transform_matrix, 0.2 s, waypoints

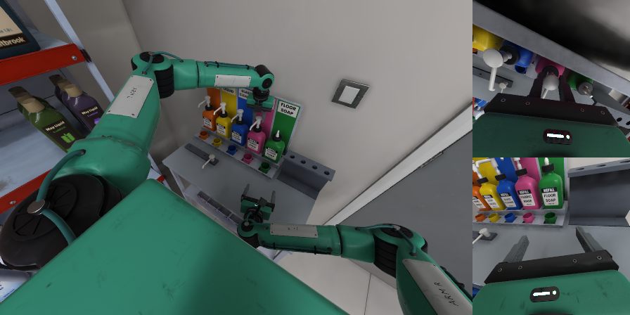R 463 145 107, 92 25 -29, 26 -96 0, 100. L 732 311 246, 14 2 -99, 21 -98 1, 30. Base. Camera 121 44 732, 54 35 -76, 55 -84 0
right matrix: 0.282 0.263 0.923 0.463 0.076 -0.965 0.252 0.145 0.956 -0.001 -0.292 0.107; gripper: 0.100
left matrix: 0.968 0.211 0.139 0.732 0.210 -0.977 0.024 0.311 0.141 0.006 -0.990 0.246; gripper: 0.030
base: 0.000 0.000 0.000

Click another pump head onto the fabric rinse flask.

left matrix: 0.968 0.211 0.139 0.733 0.210 -0.978 0.024 0.312 0.141 0.006 -0.990 0.242; gripper: 0.052
